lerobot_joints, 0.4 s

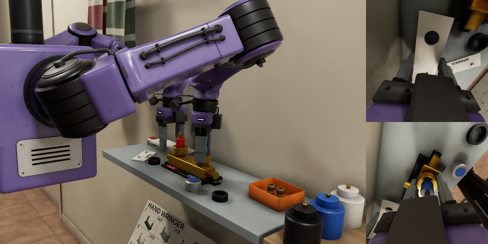R joints 116 24 63 103 -45 -84 142, 463 -55 65, 0 0 -100, -75 -66 0, 43. L joints 119 38 51 100 -48 -79 -13, 512 182 37, 0 0 -100, -100 -7 0, 55. Torso joints 692. Base. Camera -95 -771 347, 55 81 -21, 83 -56 3
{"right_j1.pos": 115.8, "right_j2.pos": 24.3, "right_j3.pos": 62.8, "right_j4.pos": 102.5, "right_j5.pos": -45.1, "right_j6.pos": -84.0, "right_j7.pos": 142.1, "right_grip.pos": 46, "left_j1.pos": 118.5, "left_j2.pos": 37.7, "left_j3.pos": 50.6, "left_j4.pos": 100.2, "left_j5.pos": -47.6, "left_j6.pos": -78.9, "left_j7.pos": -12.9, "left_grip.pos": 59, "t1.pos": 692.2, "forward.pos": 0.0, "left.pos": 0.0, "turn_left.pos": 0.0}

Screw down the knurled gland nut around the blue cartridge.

{"right_j1.pos": 117.2, "right_j2.pos": 23.8, "right_j3.pos": 61.1, "right_j4.pos": 102.7, "right_j5.pos": -44.5, "right_j6.pos": -82.2, "right_j7.pos": 152.0, "right_grip.pos": 36, "left_j1.pos": 118.5, "left_j2.pos": 37.6, "left_j3.pos": 50.6, "left_j4.pos": 100.2, "left_j5.pos": -47.6, "left_j6.pos": -78.9, "left_j7.pos": -12.9, "left_grip.pos": 48, "t1.pos": 692.5, "forward.pos": 0.0, "left.pos": 0.0, "turn_left.pos": 0.0}
